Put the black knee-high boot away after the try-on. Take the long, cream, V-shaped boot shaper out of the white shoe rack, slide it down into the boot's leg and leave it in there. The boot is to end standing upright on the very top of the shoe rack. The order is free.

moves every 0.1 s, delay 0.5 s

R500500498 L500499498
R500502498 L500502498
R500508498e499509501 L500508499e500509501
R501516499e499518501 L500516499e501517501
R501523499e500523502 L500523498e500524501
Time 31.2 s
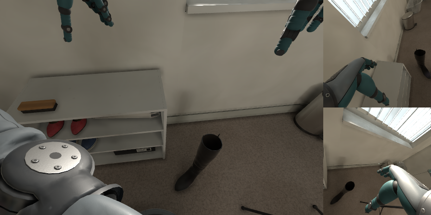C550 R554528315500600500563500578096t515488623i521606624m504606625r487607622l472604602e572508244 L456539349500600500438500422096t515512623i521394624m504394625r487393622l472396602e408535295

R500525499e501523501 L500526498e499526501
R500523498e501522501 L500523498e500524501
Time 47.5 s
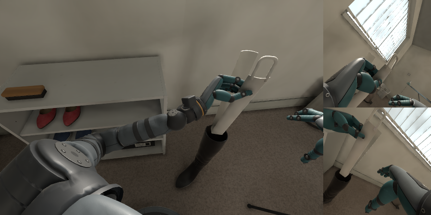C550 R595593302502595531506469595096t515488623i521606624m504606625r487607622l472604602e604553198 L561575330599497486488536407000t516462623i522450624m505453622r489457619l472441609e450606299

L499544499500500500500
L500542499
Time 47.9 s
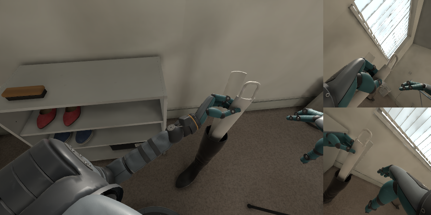C550 R595593302502595531506469595096t515488623i521606624m504606625r487607622l472604602e604554198 L561595330599497486488536407000t516462623i522450624m505453622r489457619l472441609e458616277

L499528502e505499512
L500521503e506498512
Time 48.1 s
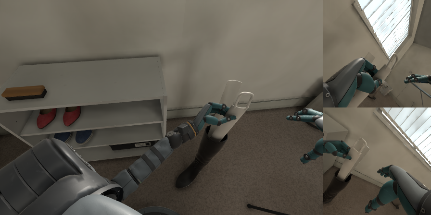C550 R595593302502595531506469595096t515488623i521606624m504606625r487607622l472604602e604554198 L561606330599497486488536407000t516462623i522450624m505453622r489457619l472441609e464618269

L500511502e504499508
L499503501
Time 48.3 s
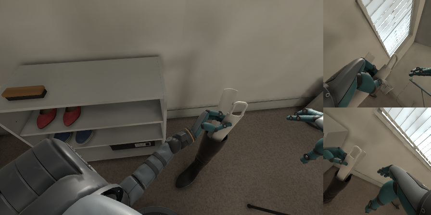C550 R595593302502595531506469595096t515488623i521606624m504606625r487607622l472604602e604554198 L561615330599497486488536407000t516462623i522450624m505453622r489457619l472441609e469618266

Lm500510494r500503498l500501500
hold
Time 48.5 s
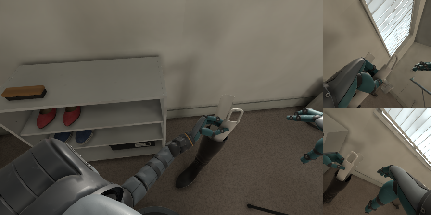C550 R595593302502595531506469595096t515488623i521606624m504606625r487607622l472604602e604553198 L561623330599497486488536407000t516462623i522450624m505453622r489457619l472441609e470618267

hold
hold
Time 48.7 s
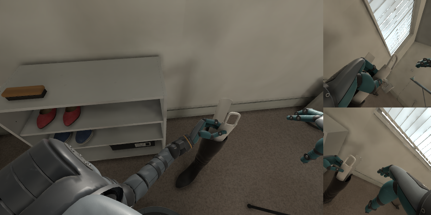C550 R595593302502595531506469595096t515488623i521606624m504606625r487607622l472604602e604553198 L561628331599497486488536407000t516462623i522450624m505453622r489457619l472441609e471618269

R499502500 L499502500
R499508500e500507501 L499509500e501509501
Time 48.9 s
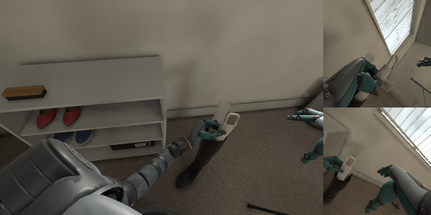C550 R595593302502595531506469595096t515488623i521606624m504606625r487607622l472604602e604553198 L561629331599497486488536407000t516462623i522450624m505453622r489457619l472441609e472617270

R499516500e500516501 L499518500e500518501
R499520500e500521501 L499523500i497518490m501510493r501504498l501501500e500522501
R499519500e500520500 L499520500e501520501
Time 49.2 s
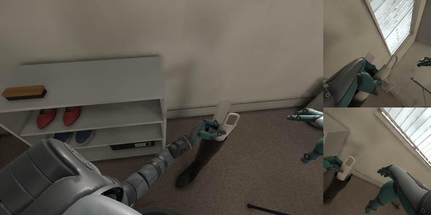C550 R595593302502595531506469595096t515488623i521606624m504606625r487607622l472604602e604553198 L561629331599497486488536407000t516462623i522450624m505453623r488457619l472442609e472617270

R499513500e500515500 L499515500e501515500
R499505500 L499508500e501507501
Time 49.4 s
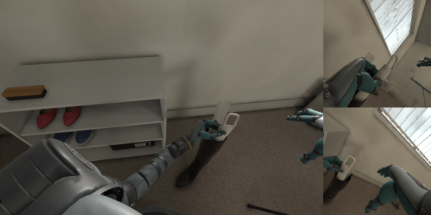C550 R595594302502595531506469595096t515488623i521606624m504606625r487607622l472604602e604553199 L561629331599497486488536407000t516462623i522450624m505453623r488457619l472442609e472617270

hold
hold
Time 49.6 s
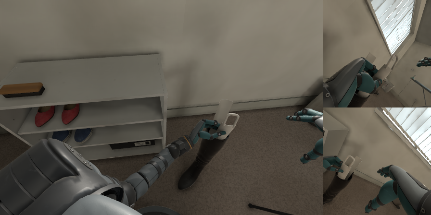C550 R595593302502595531506469595096t515488623i521606624m504606625r487607622l472604602e604552199 L561629331599497486488536407000t516462623i522450624m505453623r488457619l472442609e472616270

hold
Lt497469485
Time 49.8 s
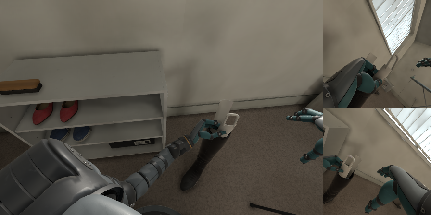C550 R595593302502595531506469595096t515488623i521606624m504606625r487607622l472604602e604552199 L562628331599497486488536407000t516462623i522450624m504453623r488457619l472442609e472617270

Lt497484494i499509496m501505497r501502499
L499502500t500500499i500499500m500499500r500499500
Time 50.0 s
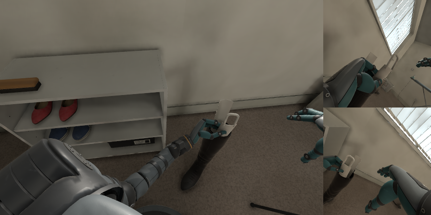C550 R595593302502595531506469595096t515488623i521606624m504606625r487607622l472604602e604553199 L562628331599497486488536407000t516462623i522450624m503453623r488456619l472443609e472617270

L499501500t500501500l500499500
L499500500t499501500i500498500m500498500r500498500l500498500
L499499500t498501500i500498500m500498500r500498500l500497500
L498498500t499502500i500497500m500497500r499496500l500496500
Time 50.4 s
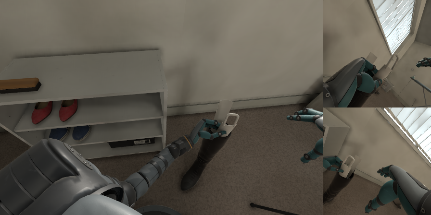C550 R595593302502595531506469595096t515488623i521606624m504606625r487607622l472604602e604553199 L562628331599497486488536408000t516463623i522450624m503453623r488456619l472443609e472617270

L492498501t499509500i500489500m499486501r499485501l500491500
L484499502t499513501i500486501m500483502r499482502l500490501
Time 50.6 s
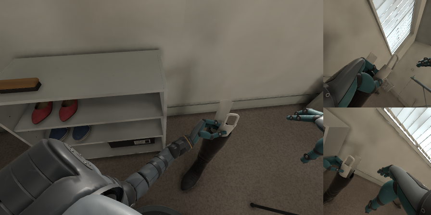C550 R595593302502595531506469595096t515488623i521606624m504606625r487607622l472604602e604553199 L562628331599497486488536407000t517464623i522449624m503452623r488456620l473443609e472617270

L477500503t499509501i499488501m500485502r500487502l501494500
L473502504499500500500t499502501m501492501r501489501l501496500
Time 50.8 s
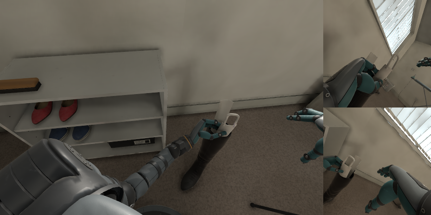C550 R595593302502595531506469595096t515488623i521606624m504606625r487607622l472604602e604553199 L562628331599498486488536407001t517465623i522448624m503451623r488455620l472441609e471617270

L472510507496498503500
L474519510493496507500t500498500
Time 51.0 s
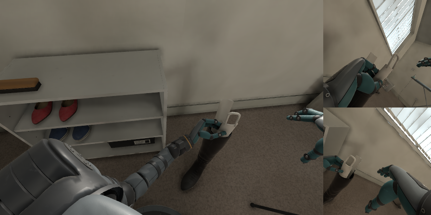C550 R595593302502595531506469595096t515488623i521606624m504606625r487607622l472604602e604553199 L561628331599498486488536407004t516466623i522446624m503449623r487452619l472439609e471617270

L480527511491495510500
L485532512490495511500
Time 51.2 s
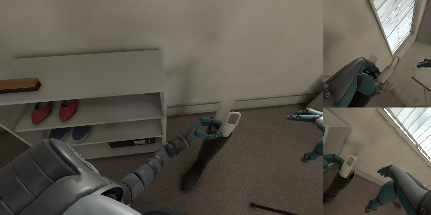C550 R595593302502595531506469595096t515488623i521606624m504606625r487607622l472604602e604553198 L557628332599498486488536407023t515475624i522436625m503437624r487439621l472432609e468618270

L491535512490495511500
L496536512490495511500
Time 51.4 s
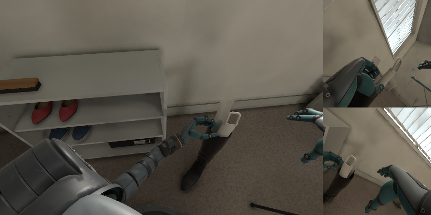C550 R595593302502595531506469595096t515488623i521606624m504606625r487607622l472604602e604553198 L551629333599499487488534407028t515476624i521432625m503432625r487434622l473430609e464618270

L500533510490495511500
L501529509491496510500
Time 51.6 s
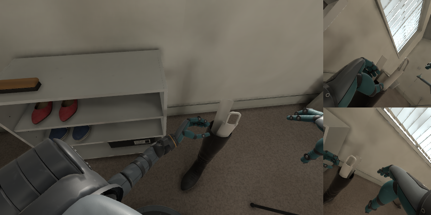C550 R595593302502595531506469595096t515488623i521606624m504606625r487607622l472604602e604553198 L546635335599504490489528405027t515475624i521432625m504432625r488431622l473429609e459618269

L501525507493496508500
L501520505495497506500
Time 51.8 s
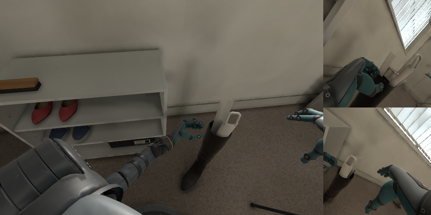C550 R595593302502595531506469595096t515488623i521606624m504606625r487607622l472604602e604553198 L543643338599512493491519402027t515474624i521432625m504432625r488431622l473429609e457617270

L501511502497499504500
hold
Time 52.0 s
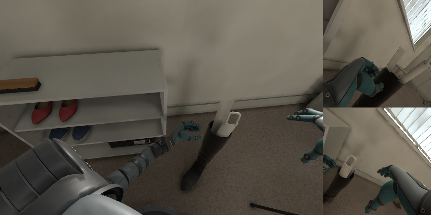C550 R595593302502595531506469595096t515488623i521606624m504606625r487607622l472604602e604553198 L542651341598520496494511401027t515474624i521432625m504432625r488431622l473429609e458617272

hold
hold
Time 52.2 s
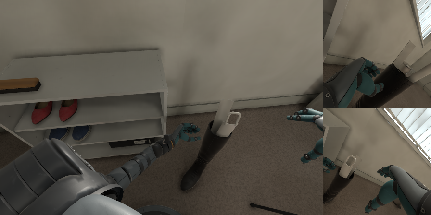C550 R595593302502595531506469595096t515488623i521606624m504606625r487607622l472604602e604553198 L543657343596527497496504400027t515474624i521432625m504432625r488431622l473429609e459617274

Li500499500
Lt500507502i500489501m500496501r500499500
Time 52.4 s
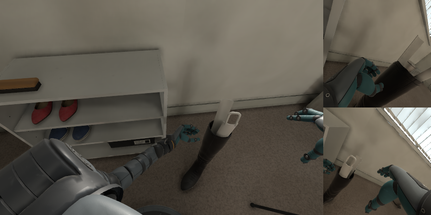C550 R595593302502595531506469595096t515488623i521606624m504606625r487607622l472604602e604553198 L543661344595530498498501400027t515474624i521432625m504432625r488431622l473429609e460617276

Lt499527501i500471498m500481501r499489501l499495500
Lt499546493i500453490m500462496r499467498l498483499
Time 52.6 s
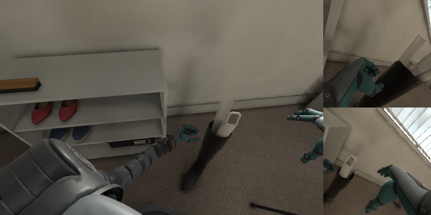C550 R595593302502595531506469595096t515488623i521606624m504606625r487607622l472604602e604553198 L543662344595531498498500400027t515474624i521432625m504432625r488431622l473429609e460617276

Lt500552482i500451482m500449486r500455492l495460488
Lt500537482m500457483r500452483l495459482
Li500484490r501469485l497466478
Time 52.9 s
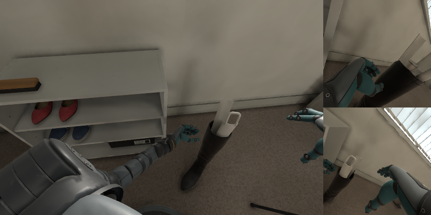C550 R595593302502595531506469595096t515488623i521606624m504606625r487607622l472604602e604553198 L543662344595531498498500400028t515475624i521432625m504432625r488431622l473429609e460617276

Lt500509492m501490493l502483484
Li500498498r500494496l502491490
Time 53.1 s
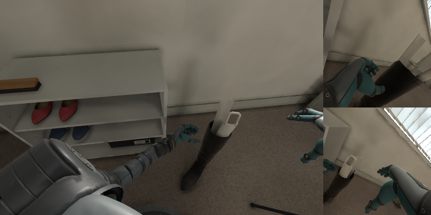C550 R595593302502595531506469595096t515488623i521606624m504606625r487607622l472604602e604553198 L543662344595531498498500400058t514490626i521413625m504421626r487425622l472427609e460617276

R498500501 L502500500t501496503i500503503m500503503r500503503l504503503
R491504508501497500500 L512500500t501489509i500509508m500509508r500510508l502505506
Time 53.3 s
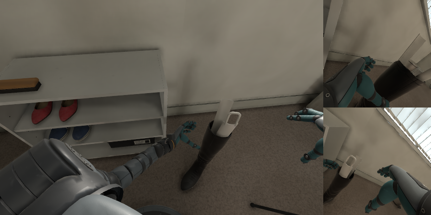C550 R595593302502595531506469595096t515488623i521606624m504606625r487607622l472604602e604553198 L543662344595531498498500400096t514524616i521380614m504387618r487393618l469401604e460617276

R483509516502494501500 L522499499i500504504m500502503r500505504l501503503
R477514522502492501500 L527499499t500488507i500507503m500504501r500504503l500502502
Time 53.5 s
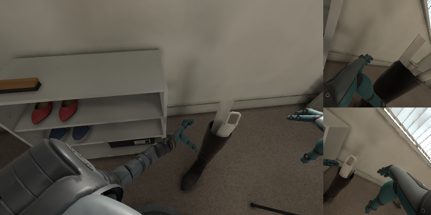C550 R595593302502595531506469595096t515488623i521606624m504606625r487607622l472604602e604553198 L543662344595531498498500400096t514535608i521372608m503372610r487373607l467380589e460617276

R473516525502491500500 L529500499t500501499i500505503m500503502r500503502l500503503
R470517528503491500500 L530499499t500502499m500505504r500504503
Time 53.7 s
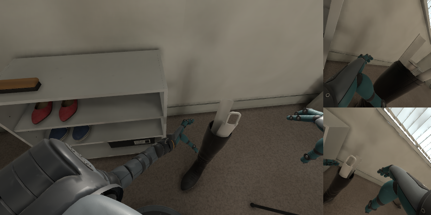C550 R595593302502595531506469595096t515488623i521606624m504606625r487607622l472604602e604553198 L543662344595531498498500400096t514537606i521371607m504370608r488370605l470377586e460617276

R468517529503491501500 L529499499t500503498i500501502
R467518529503491501500 L525499499t500500501i500501502m500503503
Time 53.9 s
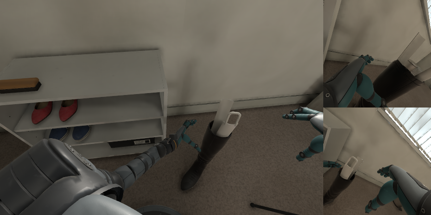C550 R593594305501595532503468595096t515488623i521606624m504606625r487607622l472604602e604554200 L547662344595531498498500400096t515530612i521376613m504376614r488376611l471381591e462617277

R467517528503491500500 L519499499t500497501i500500501m500501500
R469516525503492500500e490507530 L510499500t500486506i500510504m500506502
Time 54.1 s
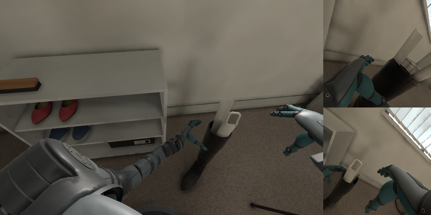C550 R587598310498594533497467594096t515488623i521606624m504606625r487607622l472604602e604556205 L553662344595531498498500400096t515524616i521379613m504376613r488377611l471382591e467617277

R472514522503493500500e490500528 Lt500498501i500501500m500501501
R477511518503494500500e490497526 Lm500500501
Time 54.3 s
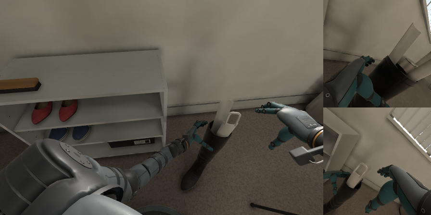C550 R581602317495594535491465593096t515488623i521606624m504606625r487607622l472604602e604558212 L560661343595531498497500400096t515527615i521381616m504379616r488380613l471384594e474616278

R482509514503496499500e491497521 Lt500506498
R490505508502498500500e495498511 Lt500504498
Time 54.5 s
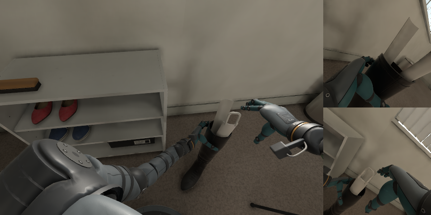C550 R573606324492593536484463592096t515488623i521606624m504606625r487607622l472604602e602561219 L565662343595531498497500400096t515526615i521381617m504381617r488381614l471385594e479614279

hold
hold
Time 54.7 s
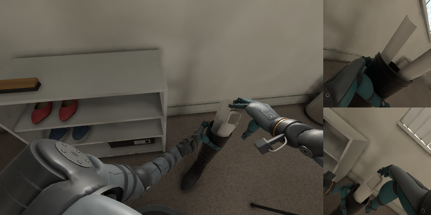C550 R567609329490592537479462590096t515488623i521606624m504606625r487607622l472604602e600563226 L567661343595531498497500400096t515520618i521386619m504383618r488381614l471385594e482614279

hold
Li500503502m500503502r500503502l500503502
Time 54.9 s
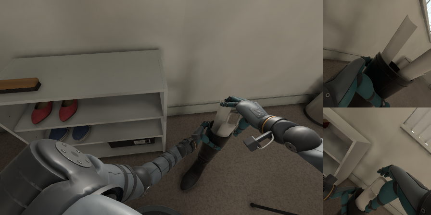C550 R562612333488592538475460588096t515488623i521606624m504606625r487607622l472604602e598562232 L567662343595531498498500400096t515523617i521383617m504382619r488381614l471385594e482614279

Li500508505m500509505r500508505l500508506
Li500512507m500512506r500512507l500511508
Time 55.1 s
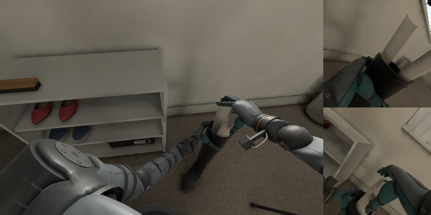C550 R561613335488591539474459587096t515488623i521606624m504606625r487607622l472604602e597562235 L567661343595531498498500400096t515525616i521382617m504382618r488381614l471385594e482613279

Li500512506m500512505r500512506l501511507
Li500512504m500511502r500512503l501509506
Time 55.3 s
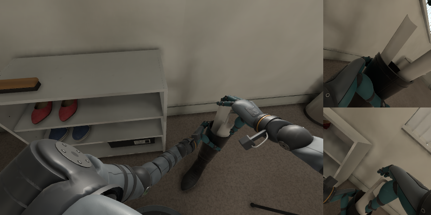C550 R561612335488591539474459587096t515488623i521606624m504606625r487607622l472604602e597562235 L567661343595531498498500400096t515526615i521382617m504382618r488381614l471385594e482614279

Lt500492503i500502500m500499499r500504501l500502501
R499500499 Lt500492504m500497499
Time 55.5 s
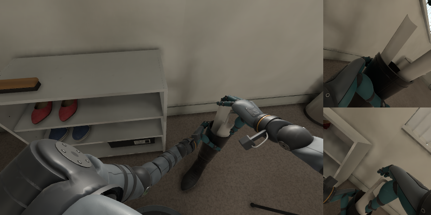C550 R561613335488591539474459587096t515488623i521606624m504606625r487607622l472604602e597562235 L567661343595531498498500400096t515526615i521384618m504383619r488382615l472387596e482614279

R499505499 Lt500491504i500500501m500498500r500501500l500499500
R499510499 Lt499497502i500503502m500501501r500503501
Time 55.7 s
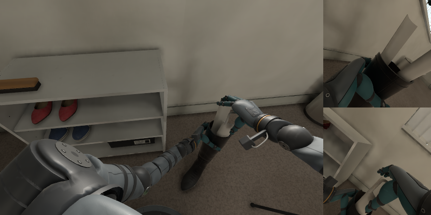C550 R561613335488591539474459587096t515488623i521606624m504606625r487607622l472604602e597562235 L567661343595531498498500400096t515526615i521391622m504391624r488390620l471394601e482614279

R499512499e497503505
R499512499e497502505 Lt499500500i499506502
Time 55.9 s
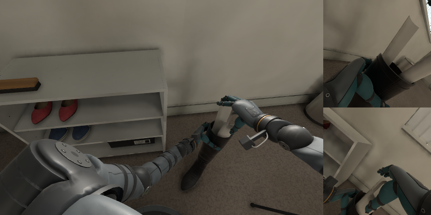C550 R561613334488591539474459587096t515488623i521606624m504606625r487607622l472604602e597562235 L567661343595531498498500400096t515526615i521395624m504395625r488397622l472399604e482614279

R499514500 Lr500501500
R499517500
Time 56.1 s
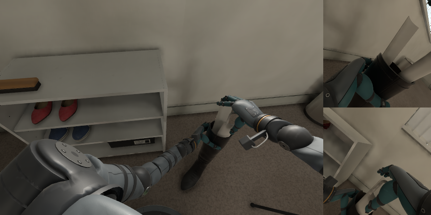C550 R561613335488591539474459587096t515488623i521606624m504606625r487607622l472604602e597562235 L567661343595531498498500400096t515520618i521393623m504392624r488395621l472398603e482614279

R500519501 Li499504501
R500524500 Lt500495502r500502501
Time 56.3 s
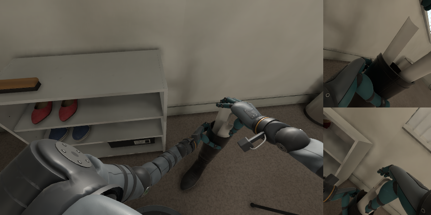C550 R561616334487591539474459587096t515488623i521606624m504606625r487607622l472604602e596563235 L567661343595531498498500400096t515519619i522392623m504393624r488396622l472398604e482614279

R500526500
R500526501 Lt500493503i500505502m500502500r500503501
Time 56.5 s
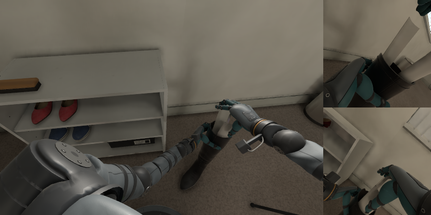C550 R561619335487591539474459587096t515488623i521606624m504606625r487607622l472604602e596564236 L567662343595531498498500400096t515521618i521393624m504394625r488397622l472399604e482614279

R499526501
R500525500 Lt499493503i500507502
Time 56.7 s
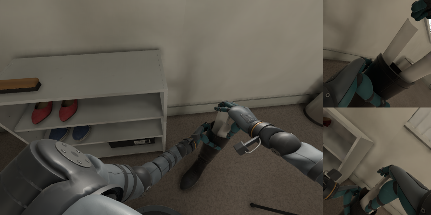C550 R561622335488591540474458587096t515488623i521606624m504606625r487607622l472604602e595566236 L567662344595531498498500400096t515522617i521393624m504394625r488396622l472399604e483614280

R500523500 Lt500492503i500508503
R500520500
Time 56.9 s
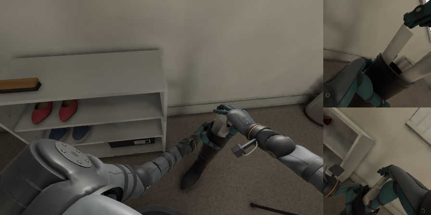C550 R561626335487591540474458587096t515488623i521606624m504606625r487607622l472604602e594568237 L567662344595531498498500400096t515522617i521394624m504394625r488396622l472399604e482614280

R499518499 Lt500491503m500502501
R499513499 Lt499491503i499510503m500503501r500503501
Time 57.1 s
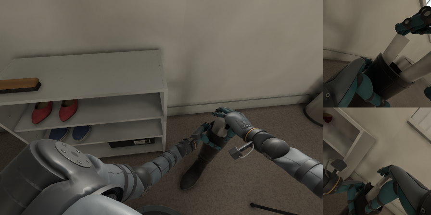C550 R561631336488591540474458587096t515488623i521606624m504606625r487607622l472604602e592571238 L567662343595531498498500400096t515521618i521393624m504394625r488396622l472399604e483614280

R499512498
R500512498 Lt498492503i499512504m500504501r500504501
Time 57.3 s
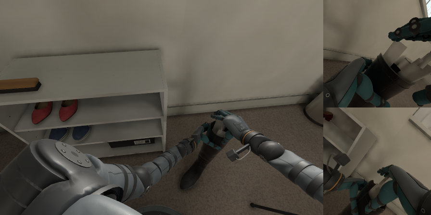C550 R561636336487591540474458587096t515488623i521606624m504606625r487607622l472604602e591573239 L567662343595531498498500400096t515521618i521394624m504395625r488397622l472399604e483614280

R500510498 Lt498491503
R499506498 Lt498490503i499513503m500505500
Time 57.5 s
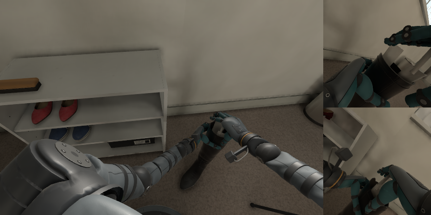C550 R561640337488591540474459587096t515488623i521606624m504606625r487607622l472604602e589575241 L567662343595531498498500400096t516520618i521392624m504395625r488397622l472399604e483614280

R499494498 Lt499487504m500504500
R501481497r498501500 Lt499486504i500514504
